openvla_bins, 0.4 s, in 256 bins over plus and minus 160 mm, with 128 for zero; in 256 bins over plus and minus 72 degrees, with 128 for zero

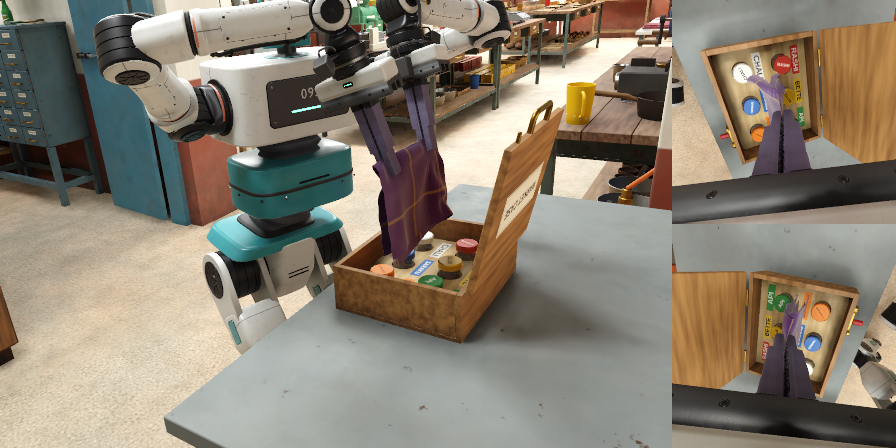R 88 -92 930, 38 87 32, -78 12 61, 3. L 169 -145 1043, 22 97 9, 78 -12 -62, 3. Base. Camera 538, -6 -92 -38

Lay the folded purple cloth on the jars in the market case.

135 130 126 128 128 128 0 135 130 126 128 128 128 0 128 128 128
